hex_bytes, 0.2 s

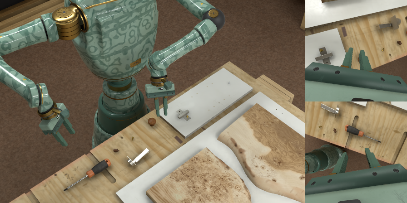R -325 1206 936, 35 93 -13, -32 -1 -95, 50. L 18 1285 1117, 7 86 -50, -98 -3 -18, 20. Base. Camera 2274, -1 74 68, 100 1 0

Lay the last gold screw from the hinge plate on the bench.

8008008008008008008C27685CF7A08C27886C8D20800800800
